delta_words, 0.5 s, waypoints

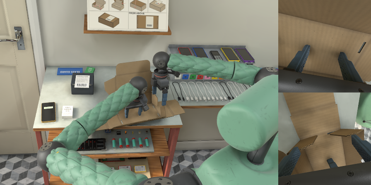R 183 970 1227, 5 99 -14, 35 -15 -93, 110. L 55 1046 1170, -5 99 13, -94 0 -35, 61. Base. Camera 1062, 5 61 79, 100 -8 0

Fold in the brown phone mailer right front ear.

R right 6 down 17 near 16 tipaway 3 tipleft 1 close 21 L left 1 down 12 away 1 tipaway 0 open 1 B500500500
